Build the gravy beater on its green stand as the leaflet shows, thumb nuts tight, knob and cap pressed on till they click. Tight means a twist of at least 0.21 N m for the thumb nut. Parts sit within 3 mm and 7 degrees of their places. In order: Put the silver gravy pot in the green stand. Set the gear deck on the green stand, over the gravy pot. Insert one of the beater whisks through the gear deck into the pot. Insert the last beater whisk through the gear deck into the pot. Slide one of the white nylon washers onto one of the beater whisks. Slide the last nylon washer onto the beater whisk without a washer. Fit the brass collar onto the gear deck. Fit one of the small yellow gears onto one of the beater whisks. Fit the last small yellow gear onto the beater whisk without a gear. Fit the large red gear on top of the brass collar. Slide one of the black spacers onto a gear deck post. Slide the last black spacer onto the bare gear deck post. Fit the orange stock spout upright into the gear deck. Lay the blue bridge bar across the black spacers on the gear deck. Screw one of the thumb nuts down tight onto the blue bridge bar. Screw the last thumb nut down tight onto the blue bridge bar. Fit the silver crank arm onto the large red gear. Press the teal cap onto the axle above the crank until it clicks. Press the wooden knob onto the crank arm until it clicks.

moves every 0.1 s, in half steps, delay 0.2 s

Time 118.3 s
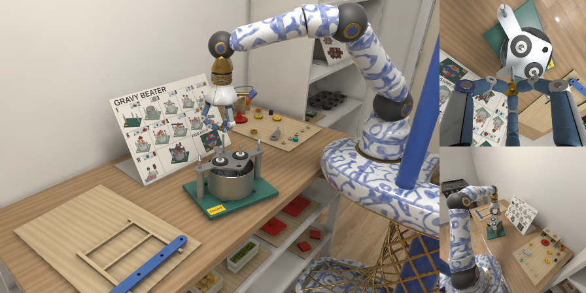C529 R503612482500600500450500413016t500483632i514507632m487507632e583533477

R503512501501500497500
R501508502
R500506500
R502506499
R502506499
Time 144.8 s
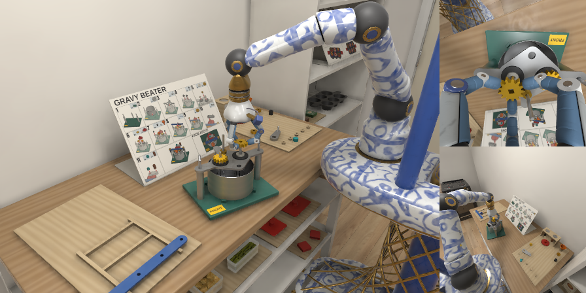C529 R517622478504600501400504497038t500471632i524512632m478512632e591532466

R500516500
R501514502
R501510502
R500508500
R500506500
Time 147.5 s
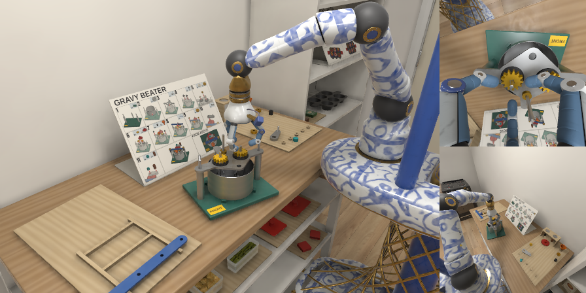C529 R517622477504600501400504495048t500466633i528515633m473515633e591532465

R500496500t500499502i502502503m497502503
R501476502t500495507i507505510m493505510
R503456510500498500500t500486513i511507513m489507513
R507450539500496500500t500483510i514508509m486508509
R514458572500492500500t500486505i510506504
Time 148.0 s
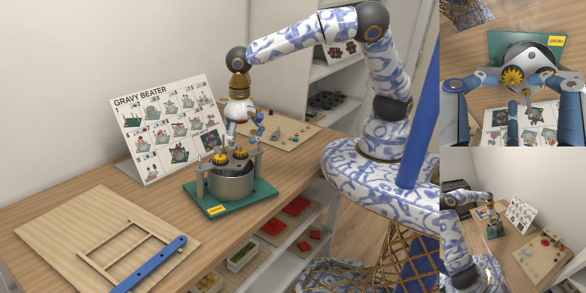C529 R517618478504600501400504495060t500464639i533519640m466520640e592531466

R518478593499490503500
R520496601501488502500e507482535
R521510602501488502500e498490530
R520518601501490502500i501500500
R521522602501490502500
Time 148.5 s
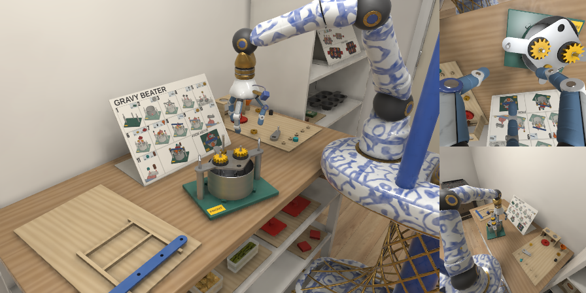C529 R522612500502600501401502485089t500447646i545526646m455526647e595525475

R520524601503488501500
R519526599504488503500
R520530601502490504500
R519530599502490504500e476512536
R519530599504488503500
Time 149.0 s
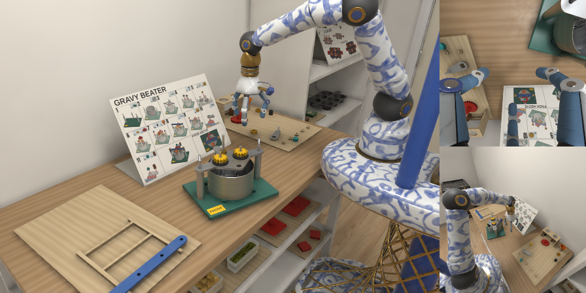C529 R527619528500600501403500475089t500447646i546526646m455526647e592524486

R520530598503488501500
R520530598501490502500
R519532599502490504500
R519532599502490504500
R520532596504490503500e475528554
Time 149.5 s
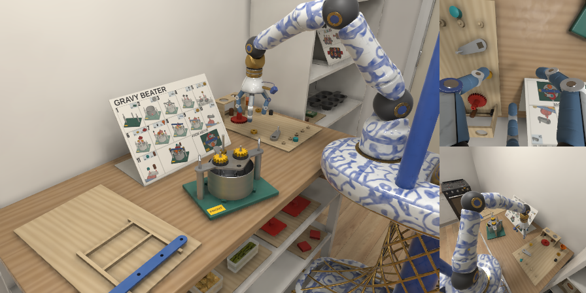C529 R533628556498600502407499464089t500447646i546526646m455526647e585528499

R520532596504490503500e477532555
R519534599504488503500e482534564
R518534597502488504500e487534568
R519534592502490504500e490536566
R517534584502492504500
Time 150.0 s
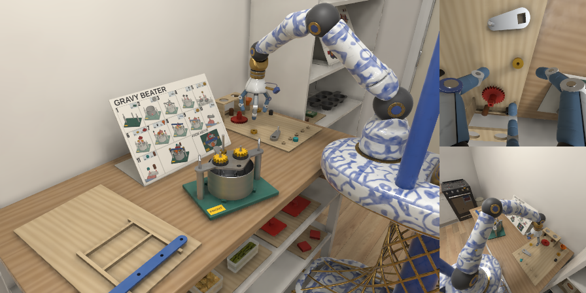C529 R538637583496600503411498454089t500447646i546526646m455526647e578537516

R511528560503494501500
R506520533503496501500
R501512515
hold
hold
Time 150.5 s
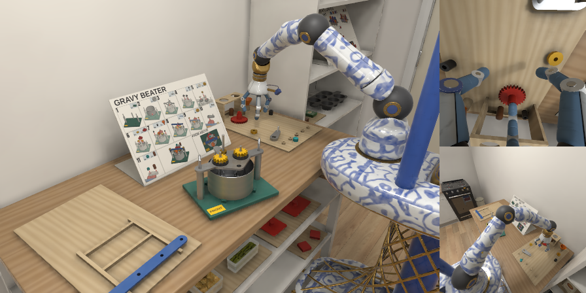C529 R542645599495600503414497449089t500447646i546526646m455526647e576546531

hold
R500500500
hold
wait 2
R500518500
R500536500
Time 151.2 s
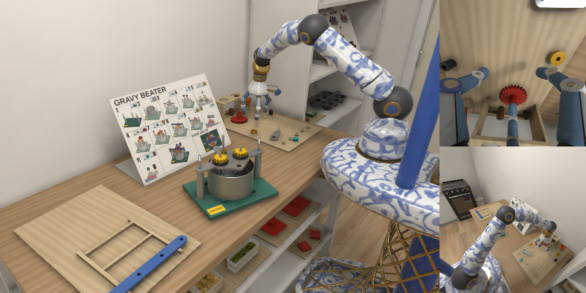C529 R542645600494600504414497449089t500447646i546526646m455526647e576546531

R500538500
R500532500
R502522499
R500512500
R500506500
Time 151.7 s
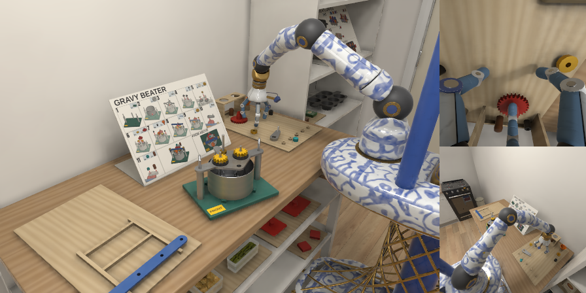C529 R542654600494600503414497449089t500447646i546526646m455526647e575550533

R500506500
R500506500
Rm499501500
hold
hold
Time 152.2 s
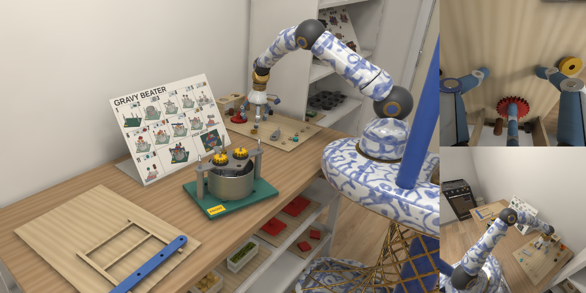C529 R542655600494600504414496449089t500447646i546526646m455526646e574550534

R504504498
R509504495
R519502490m500500501
R528502485
R534502482m503498501
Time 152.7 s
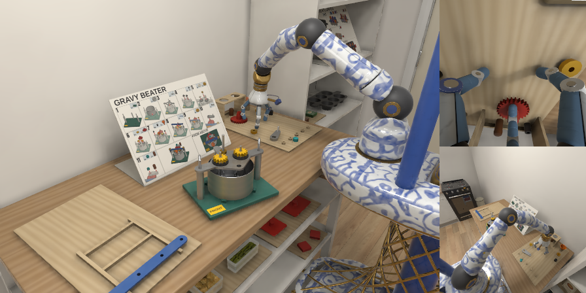C529 R543655599493600504414496449092t500447646i546526646m451528646e575549534

R534502482m504497501e508484489
R526500486m502498500e504488491
R518496491e505490493
R511490494m500500499e504490495
R504482498e503490494
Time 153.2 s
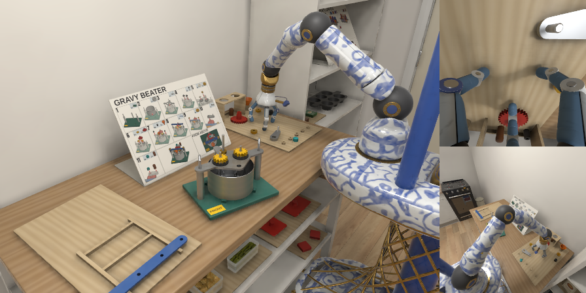C529 R551656595494600504414497449090t500447646i546526646m454526647e578544531

R500476500e505490493
R500474500e507490492
R500480500e504492495
R500490500e501496497
hold
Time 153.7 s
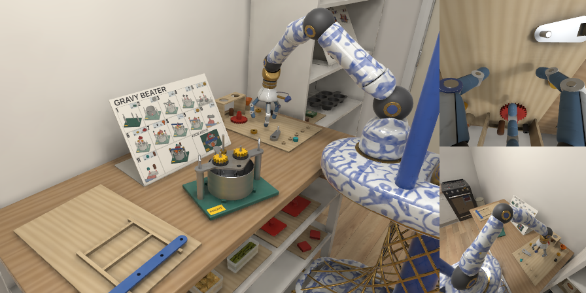C529 R552650594494600504414497449090t500447646i546526646m454526646e579541529

hold
R488486499498512501500
R474474498497528499500
R454474495496548497500
R439480496494566497500
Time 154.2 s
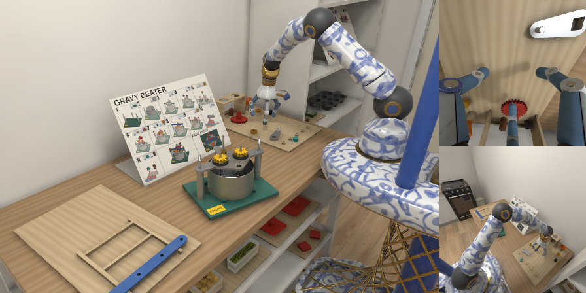C529 R550647594494600503411496455090t500447646i546526646m454526646e579541528

R436486495494570497500
R441492495495564496500e461546491
R460502497496546497500e470540495
R476510497497526499500e484526500
R490508498500512500500e494510501
